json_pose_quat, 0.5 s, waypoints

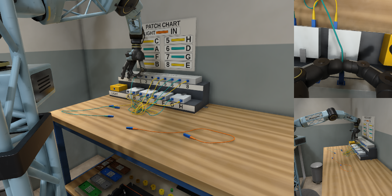R 816 -442 149, -9 7 -99, 75 66 -2, 0, tips 0 -12 160, 30 94 177, 0 8 162, -30 95 176. Base. Camera -366 -271 347, 94 -19 -28, -21 -98 -4
{"arm": {"position": [0.816, -0.442, 0.149], "rotation": [0.055, -0.410, -0.910, -0.016], "gripper": 0.000, "thumb": [0.000, -0.012, 0.160], "index": [0.030, 0.094, 0.177], "middle": [0.000, 0.008, 0.162], "ring": [-0.030, 0.095, 0.176]}, "base": [0.000, 0.000, 0.000]}

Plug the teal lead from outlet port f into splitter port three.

{"arm": {"position": [0.786, -0.438, 0.153], "rotation": [0.056, -0.410, -0.910, -0.016], "thumb": [0.000, 0.008, 0.145], "index": [0.030, 0.095, 0.176], "middle": [0.000, -0.022, 0.138], "ring": [-0.030, 0.094, 0.176]}}
